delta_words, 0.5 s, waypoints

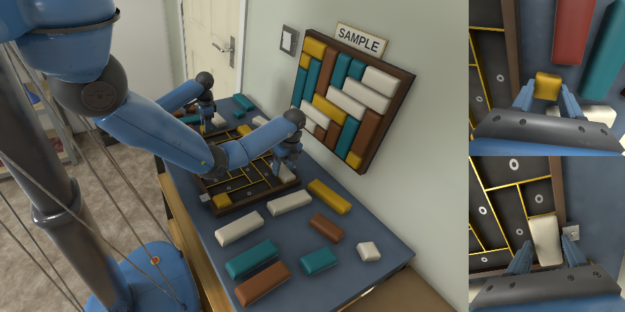R 212 697 721, 0 100 1, 89 -1 46, 58. L -100 710 995, -1 100 0, -36 0 93, 48. Base. Camera 741, 3 66 75, 100 -4 0

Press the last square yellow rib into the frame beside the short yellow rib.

R right 1 up 7 tipaway 0 L up 10 tipaway 0 close 10 B500500500
